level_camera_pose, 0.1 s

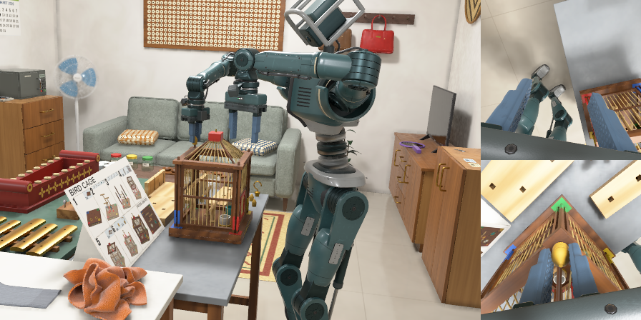R -157 374 1817, 0 100 -1, 64 1 77, 19. L 21 257 1314, 0 100 0, -80 0 60, 64. Base. Camera 689, 1 24 97, 100 -5 0
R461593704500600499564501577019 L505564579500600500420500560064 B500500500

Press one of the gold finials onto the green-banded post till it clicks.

R461595704500600500564501577000
